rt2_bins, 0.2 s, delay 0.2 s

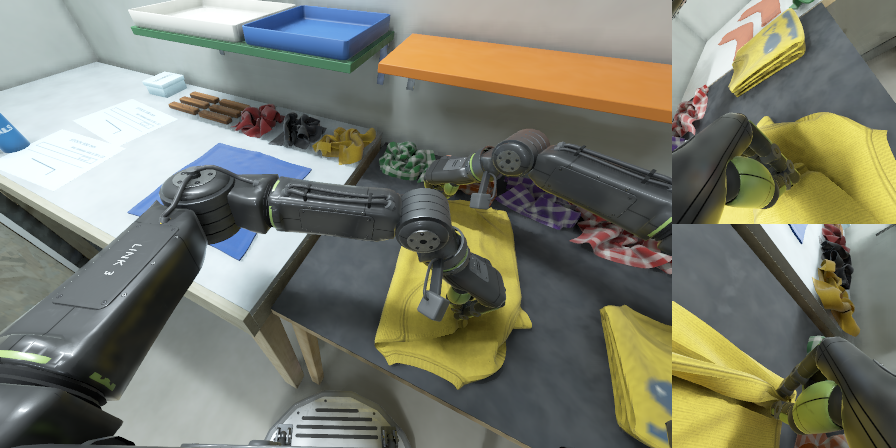R 577 -239 31, 24 -15 -96, 56 83 1, 0, tips 13 40 125, 16 55 126, 7 45 62, -10 43 55, -22 42 51. L 285 -212 36, -1 -3 -100, 22 98 -3, 0, tips 12 -46 123, 21 -44 123, 3 -53 128, -13 -47 122, -28 -49 109. Base. Camera 101 -1 473, 66 1 -75, 2 -100 0

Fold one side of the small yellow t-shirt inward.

0 128 128 128 128 128 128 255 128 128 128 128 128 128 128 128 128 128 128 128 128 128 128 128 129 128 128 128 128 255 128 128 128 128 128 128 128 128 128 128 128 128 128 128 128 128 128 128
